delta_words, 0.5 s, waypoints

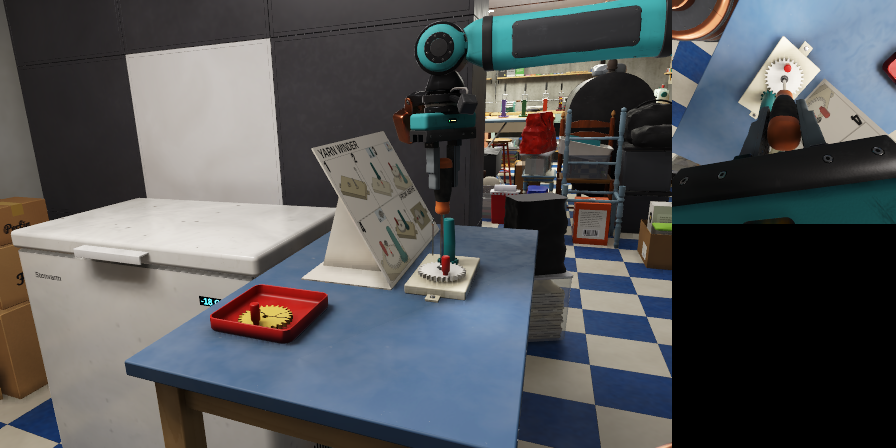R 187 149 843, 1 100 -3, -89 -1 -46, 30. Camera 347, -1 25 97, 100 5 0

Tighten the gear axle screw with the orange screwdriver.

R left 2 down 1 cw 68 close 10
